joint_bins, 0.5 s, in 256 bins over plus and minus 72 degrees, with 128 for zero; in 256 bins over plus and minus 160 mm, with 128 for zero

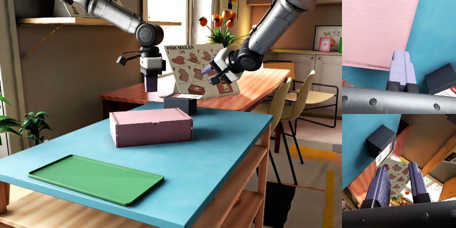R joints 4 69 -52 99 -1 22 100, 386 -346 201, 56 71 -42, -24 63 74, 30. L joints 65 -11 -118 74 71 -63 34, 365 -152 151, 0 0 -100, 88 47 0, 0. Torso joints 552. Base. Camera -698 -441 341, 95 20 -25, 20 -98 0

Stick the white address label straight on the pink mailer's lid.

180 107 95 88 114 156 186 82 128 128 128 128 128 128 128 1 128 128 128 128
